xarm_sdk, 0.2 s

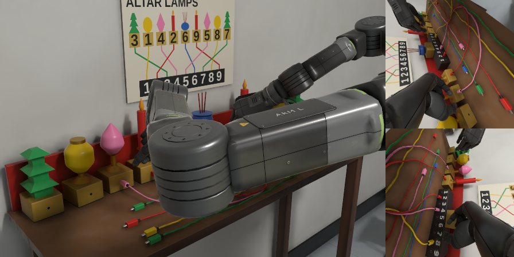R 548 -30 129, 54 -33 -77, 52 85 0, 9, tips 15 30 124, 15 64 125, 6 43 73, -10 40 65, -22 40 59. L 552 328 128, 58 37 -73, -33 92 20, 9, tips 16 -30 124, 15 -64 125, 7 -44 72, -10 -41 64, -21 -39 58. Base. Camera -154 809 469, 70 -64 -30, -68 -74 -1
right.set_servo_cartesian([548.2, -29.5, 128.5, 179.7, 39.2, 148.2])
right.set_gripper_position(81)
right.move_thumb(14.8, 29.7, 124.1)
right.move_index(15.5, 64.3, 125.4)
right.move_middle(6.0, 43.5, 73.4)
right.move_ring(-10.1, 40.0, 65.2)
right.move_little(-21.7, 39.5, 58.5)
left.set_servo_cartesian([552.4, 328.1, 127.8, 164.3, 41.0, -170.9])
left.set_gripper_position(77)
left.move_thumb(15.6, -30.2, 123.9)
left.move_index(15.5, -64.4, 125.2)
left.move_middle(6.5, -43.5, 72.1)
left.move_ring(-9.8, -40.5, 64.4)
left.move_little(-21.5, -39.0, 57.9)
base.move(0.0, 0.0, 0.0)

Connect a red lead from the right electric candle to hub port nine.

right.set_servo_cartesian([522.6, -75.8, 126.4, 180.5, 39.2, 133.7])
right.set_gripper_position(80)
right.move_thumb(15.1, 29.7, 123.9)
right.move_index(14.9, 64.7, 125.1)
right.move_middle(5.7, 43.6, 73.9)
right.move_ring(-10.1, 40.2, 65.5)
right.move_little(-21.4, 39.4, 59.3)
left.set_servo_cartesian([534.5, 341.5, 126.2, 168.1, 42.0, -152.3])
left.set_gripper_position(76)
left.move_thumb(15.8, -30.5, 123.9)
left.move_index(16.0, -64.0, 125.0)
left.move_middle(6.6, -43.5, 74.1)
left.move_ring(-9.8, -40.6, 66.4)
left.move_little(-21.5, -39.6, 59.2)
